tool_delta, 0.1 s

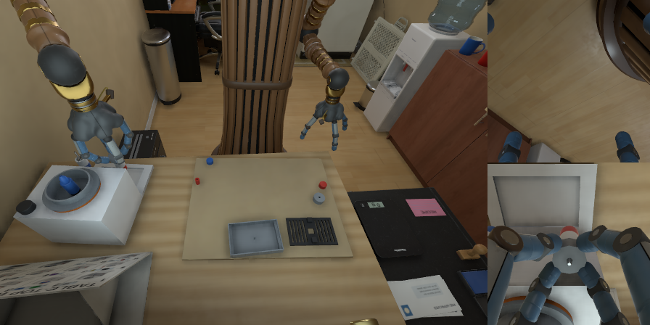R -382 535 478, 0 100 0, 68 0 -73, 33, tips 0 -24 178, 25 0 179, 1 28 178, -27 0 178. L 422 740 842, 11 99 0, -97 10 -22, 195, tips 0 110 179, 110 0 179, 0 -110 179, -110 0 179. Base. Camera 1492, 3 76 65, 100 -4 0

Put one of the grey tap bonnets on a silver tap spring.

R500500509500500500485t500513494i482501491m500481490r519501490 L500500500 B500500500
